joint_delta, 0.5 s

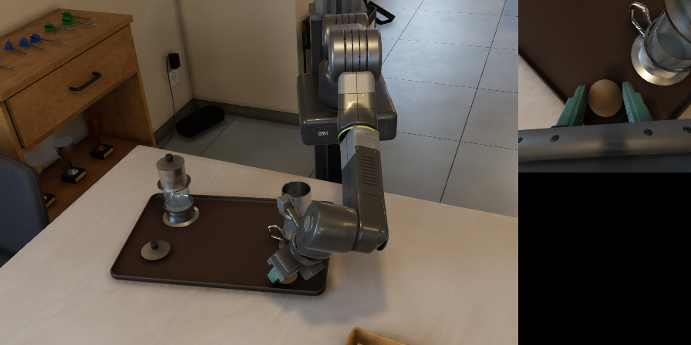R joints 4 79 32 -22 95 -40, 700 -189 22, -44 -35 -83, -63 78 0, 44. Torso joints 413. Camera 1516 -164 822, -82 -6 -57, -1 100 -8

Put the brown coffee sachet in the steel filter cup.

R499448508494540480497
